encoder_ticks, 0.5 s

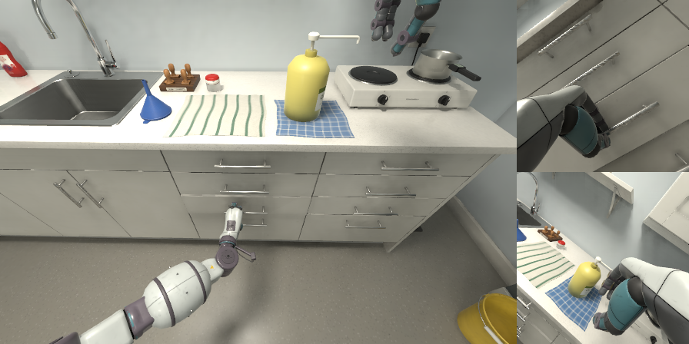R joints 138 65 -77 118 77 -78 45, 702 -257 1215, 17 3 -99, 97 16 17, 39, tips 21 28 153, 30 88 155, 6 88 154. L joints 47 28 -58 85 -71 -48 112, 749 90 523, 75 -3 -66, -66 0 -75, 6, tips 21 -40 153, 27 -65 154, 7 -66 155. Torso joints 366. Base. Head 0 46. Camera 239 0 1316, 69 0 -72, 0 -100 0
3623,2784,1178,3387,2923,1160,2562,39,21,28,153,30,88,155,6,88,154,2588,2369,1387,3018,1235,1504,3319,6,21,-40,153,27,-65,154,7,-66,155,366,0,0,2048,2049,2571

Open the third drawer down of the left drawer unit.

3624,2784,1178,3387,2923,1159,2562,40,21,28,153,30,88,155,6,89,154,2499,2432,1373,3164,1280,1446,3248,0,25,-74,139,29,-44,144,7,-53,148,366,0,0,2048,2050,2571
